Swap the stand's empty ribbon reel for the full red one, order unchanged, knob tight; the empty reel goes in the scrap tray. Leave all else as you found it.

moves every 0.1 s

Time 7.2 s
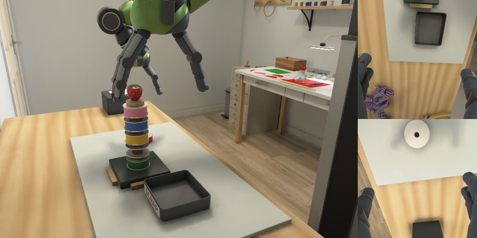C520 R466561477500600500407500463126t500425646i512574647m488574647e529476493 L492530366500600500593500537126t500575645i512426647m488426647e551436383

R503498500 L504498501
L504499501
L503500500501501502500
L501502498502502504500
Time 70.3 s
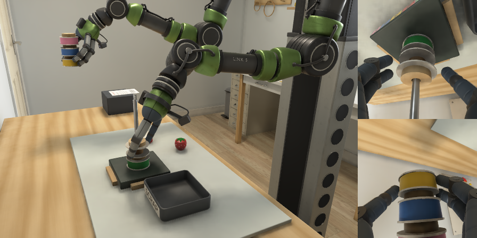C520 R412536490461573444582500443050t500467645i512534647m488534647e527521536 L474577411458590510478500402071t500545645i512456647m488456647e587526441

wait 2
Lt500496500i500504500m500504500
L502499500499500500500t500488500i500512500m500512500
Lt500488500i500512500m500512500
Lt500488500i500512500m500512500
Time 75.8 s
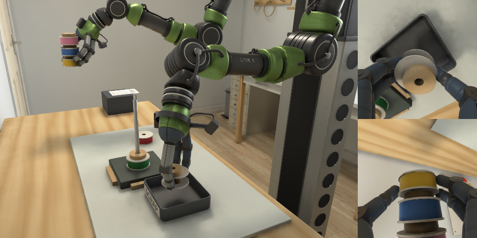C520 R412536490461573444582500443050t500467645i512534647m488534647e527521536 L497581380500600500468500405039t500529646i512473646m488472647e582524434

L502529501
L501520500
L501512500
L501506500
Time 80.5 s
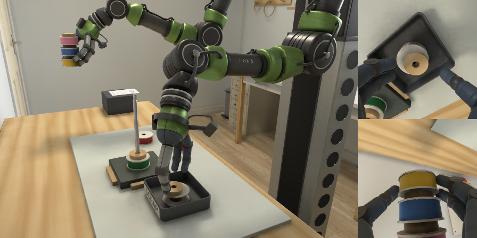C520 R412536490461573444582500443050t500467645i512534647m488534647e527521536 L496580379500600500467500406058t500539639i512466636m488463639e581524433

L501510500t500488489i500509492m500511489
L501511500t500496494i500503498m500503494
L501511500t500497498i500502500m500503498
L501511500t500499499i500502500m500501499
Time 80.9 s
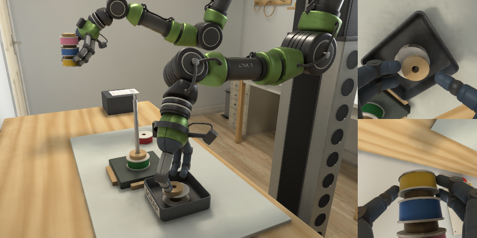C520 R412536490461573444582500443050t500467645i512534647m488534647e527521536 L496584379500600500467500406044t500532630i512471631m488470631e581523433

L501510500t500496498i500504499m500503499
L501509501t500498499i500501499m500501499
L501507501t500499500i500499500m500501500
L501506501
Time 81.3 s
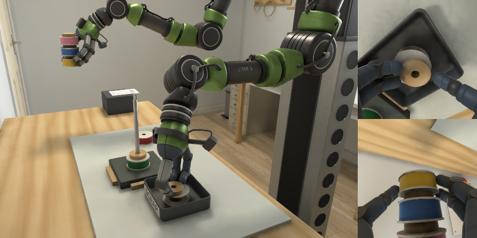C520 R412536490461573444582500443050t500467645i512534647m488534647e527521536 L496588379500600500467500406040t500529629i512473630m488472630e580523433

L501504500
L501503500
L501502500
hold
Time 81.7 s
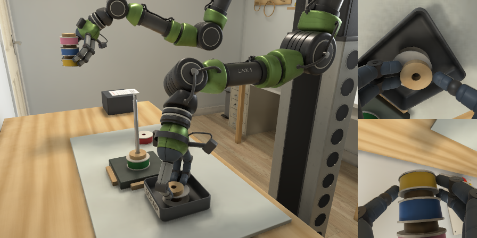C520 R412536490461573444582500443050t500467645i512534647m488534647e527521536 L496589379500600500467500406040t500529629i512472630m488472630e580523433

hold
Lt500496500i500504500m500504500
Lt500495500i500505500m500505500
Lt500495500
Lt500499500i500499500m500501500
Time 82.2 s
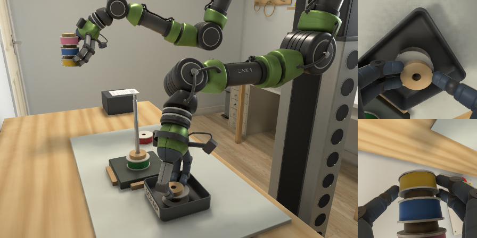C520 R412536490461573444582500443050t500467645i512534647m488534647e527521536 L496589379500600500467500406035t500527630i512475631m488474631e580523433

Lt500497498i500501499m500502499
Lt500495497i500502499m500503499
Lt500494497i500504499m500504499
L501499500m500505499
Li500504499
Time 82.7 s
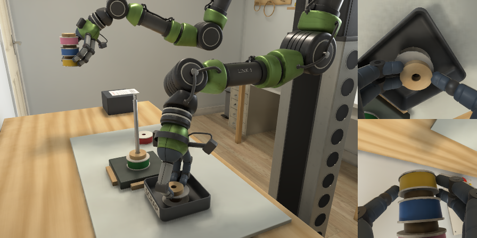C520 R412536490461573444582500443050t500467645i512534647m488534647e527521536 L496589379500600500467500406034t500526629i512475630m488474630e580523433

hold
L501498500
L501496500
L501493500
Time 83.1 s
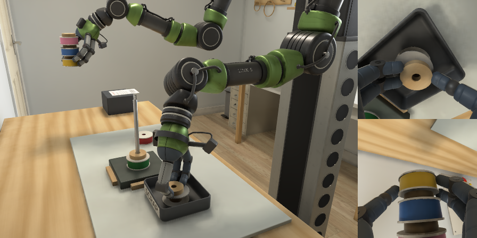C520 R412536490461573444582500443050t500467645i512534647m488534647e527521536 L497589379500600500467500406034t500526629i512475630m488474630e580523433

L501488501
L501484501
L501480501
L500478500
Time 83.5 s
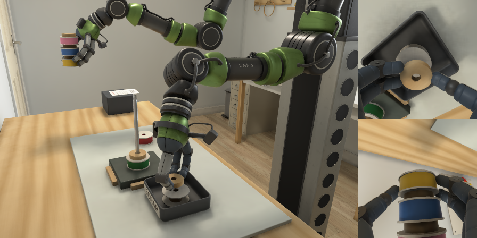C520 R412536490461573444582500443050t500467645i512534647m488534647e527521536 L497583379500600499467499406034t500526629i512475630m488474630e581524433

L501478500501500500500
L501480500
L501486500
hold
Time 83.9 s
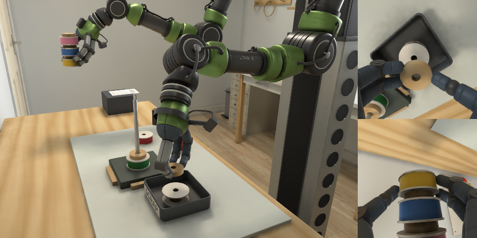C520 R412536490461573444582500443050t500467645i512534647m488534647e527521536 L496577379500600500467500406034t500526629i512475630m488474630e581524433

hold
hold
L502498507
L503496515500501500500
L504493530500502500500
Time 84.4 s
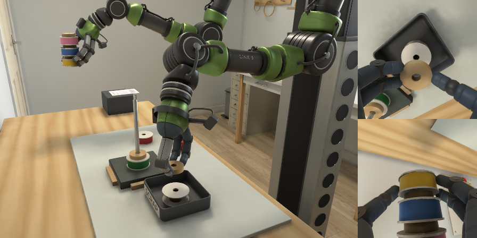C520 R412536490461573444582500443050t500467645i512534647m488534647e527521536 L497577381500600500467500406034t500526629i512475630m488474630e581524434

L505491544500503500500
L504490557500504500500
L502489564500504500500
L498490567500504500500
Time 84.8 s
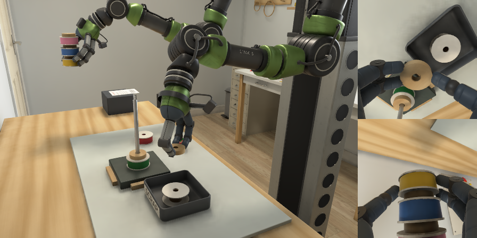C520 R412536490461573444582500443050t500467645i512534647m488534647e527521536 L498573398500600500463500407034t500526629i512475630m488474630e587526440

L494492567500505500500
L489494567500505500500
Rt500512498 L484496566501505500500
L478498565501505500500
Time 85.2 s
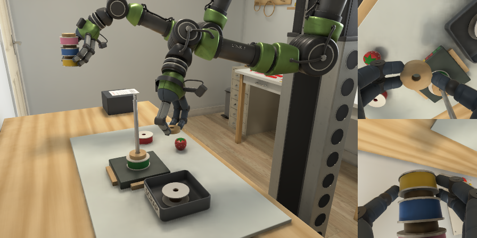C520 R412536490461573444582500443050t500467645i512534647m488534647e527521536 L494571421500600499458499409034t500526629i512475630m488474630e588526445

L474500563501505500500
L469502560501505500500
L466505557501505500500
L463506551501505500500
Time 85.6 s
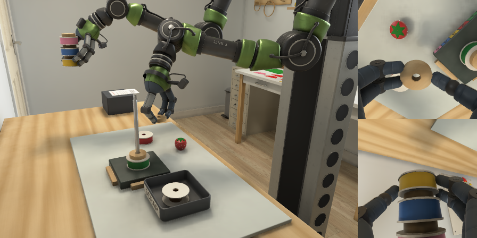C520 R412536490461573444582500443050t500466645i512534647m488534647e527521536 L486572440500600500453500412034t500526629i512475630m488474630e578524449

L464507545500505500500
L471506533
L481504522
L491501511501501501500
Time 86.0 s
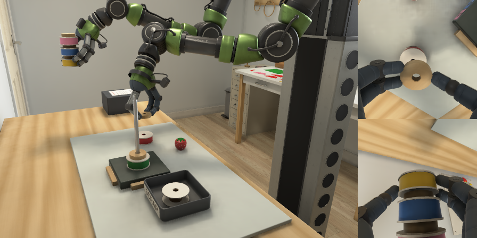C520 R412536490461573444582500443050t500466645i512534647m488534647e527521536 L473575455501600499449500414034t500526629i512475630m488474630e567519454

L497500504
Lt500496499m500506498
hold
hold
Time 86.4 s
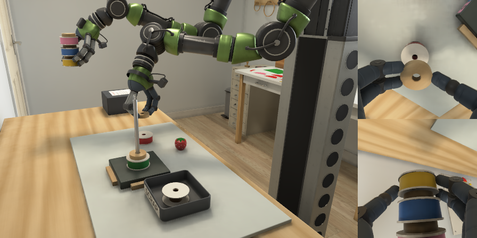C520 R412536490461573444582500443050t500466645i512534647m488534647e527521536 L472575456500600500448500414034t500526629i512475630m488474630e566518455

hold
L501504500
L502511501
L502523501
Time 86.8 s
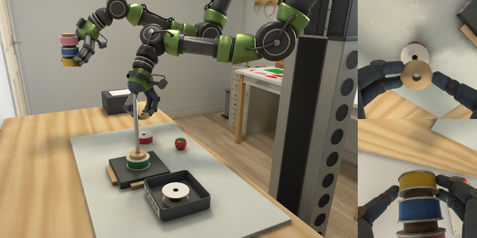C520 R412536490461573444582500443050t500466645i512534647m488534647e527521536 L472576457500600500448500414034t500526629i512475630m488474630e566518455

L502531502
L502532501
L502526501
L502518500
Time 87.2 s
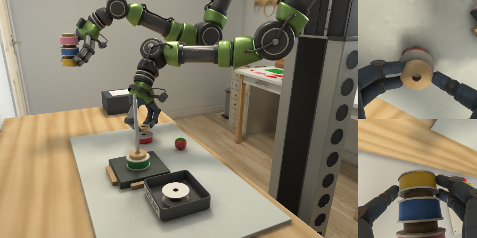C520 R412536490461573444582500443050t500466645i512534647m488534647e527521536 L472587457500600500448500414034t500526629i512475630m488474630e566518455

L501511500
hold
hold
hold
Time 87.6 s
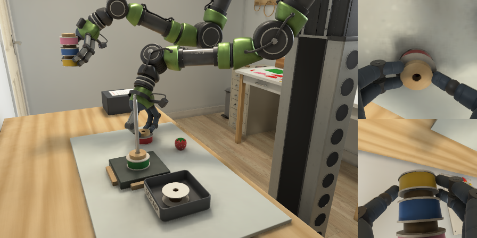C520 R412536490461573444582500443050t500466645i512534647m488534647e527521536 L472590457500600500448500414034t500526629i512475630m488474630e565518455

Lt500496499i500502499m500504498
Lt500499500i500501500m500501500
L502498499t500501500i500499500m500499500
Lt500502500i500498500m500498500
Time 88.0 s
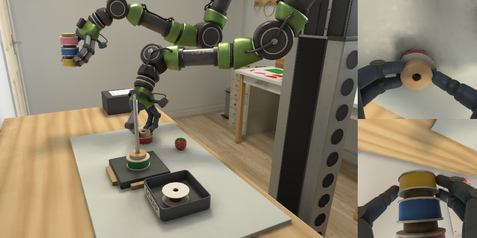C520 R412536490461573444582500443050t500466645i512534647m488534647e527521536 L472590457500600500448500414036t500528629i512474630m488473631e565518455

Lt500503500i500496500m500497500
L501498500t500504500i500496500m500496500
L501498500i500496500
L501496500
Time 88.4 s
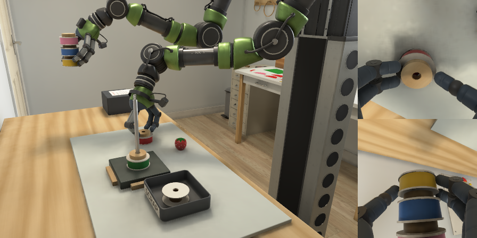C520 R412536490461573444582500443050t500466645i512534647m488534647e527521536 L472589457500600500448500414044t500531629i512470630m488470631e565518455

L501492500
L501488500
L502484500
L502481499
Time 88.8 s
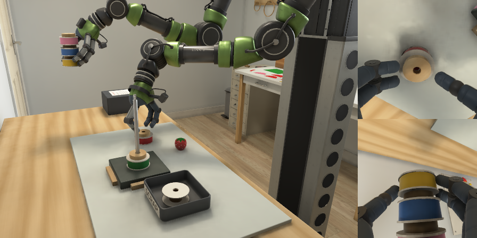C520 R412536490461573444582500443050t500466645i512534647m488534647e527521536 L472585457500600500448500414045t500532629i512469630m488469631e566518455

L502480499
L501480499
L501482500
L501485500
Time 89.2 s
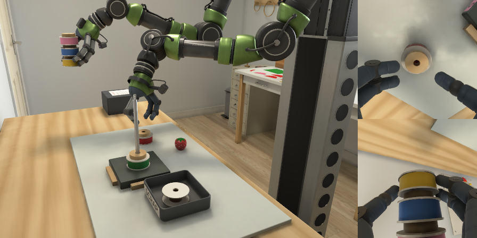C520 R412536490461573444582500443050t500466645i512534647m488534647e527521536 L472579457500600500448500414045t500532629i512469630m488469631e567518455

hold
hold
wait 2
Lt500502502i500498502m500498502
Lt500512510i500489510m500489510
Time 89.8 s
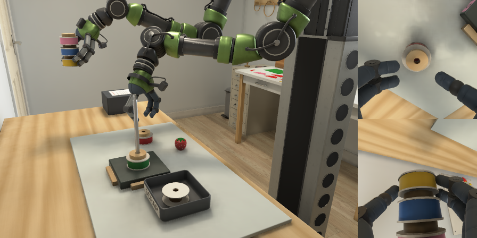C520 R412536490461573444582500443050t500466645i512534647m488534647e527521536 L472577457500600500448500414048t500533631i512468632m488468632e567518455

Lt500527516i500473516m500473516
Lt500536514i500468514m500468514
Lt500530507i500473507m500473507
hold
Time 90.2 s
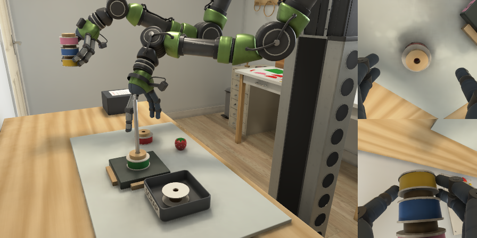C520 R412536490461573444582500443050t500466645i512534647m488534647e527521536 L472577457500600500448500414120t500570646i512433647m488433647e567518455

Lt500508499i500490499m500490499
hold
hold
L502499499501500502500t500491500i500510500m500509500
L502500499502500504500t500488500i500513500m500512500
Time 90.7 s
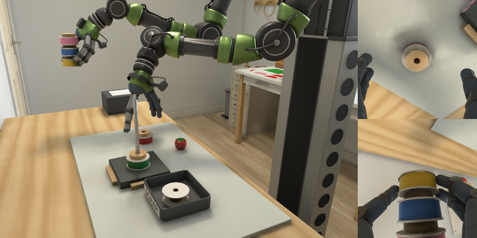C520 R412536490461573444582500443050t500466645i512534647m488534647e527521536 L472577457499600500448500414126t500574646i512429647m488428647e567518455

L503502499504500507500t500489500i500512500m500512500
L503504499506500511500t500490499i500511499m500511499
L504506498509500515500t500489500i500512500m500511500
L504507497510500517500t500489500i500512500m500512500
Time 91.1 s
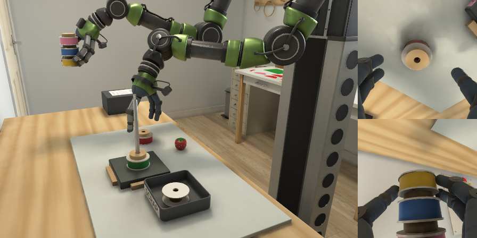C520 R412536490461573444582500443050t500466645i512534647m488534647e527521536 L473579457488599507448500415096t500559646i512445646m488444646e574522453

L504508497511500518500t500489500i500506500m500505500
L504508498511500518500t500496500i500505500m500505500
L504509499510500517500t500496500m500504500
L503511499508500515500i500503500m500503500
